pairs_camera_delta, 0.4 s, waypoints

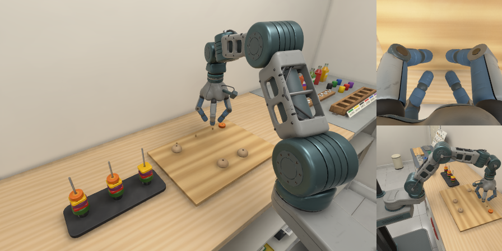R 101 -30 875, 1 86 51, -99 -6 12, 39, tips 0 -29 157, 28 0 158, 0 29 157, -29 0 157. Base. Camera 516, -1 -86 -52

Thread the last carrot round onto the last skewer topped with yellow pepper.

position x=+50 y=-6 z=+60 rotation rx=+0.4 ry=+0.1 rz=+0.1 thumb thumb_x=+0 thumb_y=+0 thumb_z=+0 index index_x=-1 index_y=+0 index_z=+0 middle middle_x=+0 middle_y=+0 middle_z=+0 ring ring_x=-1 ring_y=+0 ring_z=+0 | base forward=+0 left=+0 turn_left=+0.0
